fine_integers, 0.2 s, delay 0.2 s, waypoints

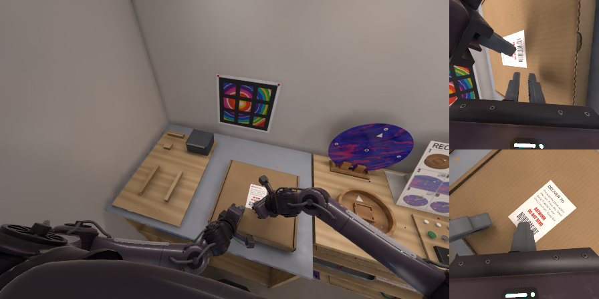R 468 -7 884, 28 38 -88, 81 -58 0, 0. L 421 48 887, 76 -21 -62, -60 16 -79, 14. Base. Head 17 49. Camera 130 23 1580, 63 20 -75, 30 -95 0
46758,-696,88400,-25361,-13042,-6392,0,42112,4778,88658,-14734,19329,-9407,1411,0,0,0,3013,8514

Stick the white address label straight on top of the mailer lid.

46753,-710,89338,-25449,-12854,-6436,0,42109,4765,89695,-14732,19332,-9348,1411,-4,46,0,3016,8514
